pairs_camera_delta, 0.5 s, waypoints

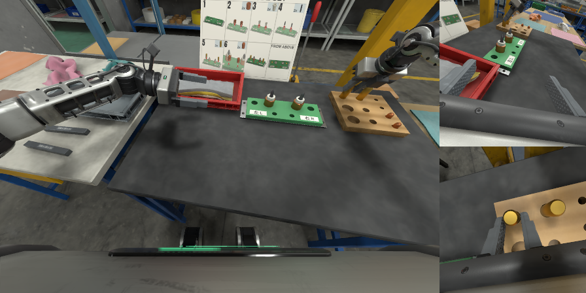R 482 -214 534, 8 13 99, 98 14 -10, 26. L -51 -168 442, 98 6 21, 7 82 -57, 110. Base. Head 0 55. Camera 1203, 0 -57 -82

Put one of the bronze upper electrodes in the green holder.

R: position x=+0 y=-4 z=-6 rotation rx=+0.0 ry=+0.1 rz=+0.0 grip=-12 | base forward=+0 left=+0 turn_left=+0.0
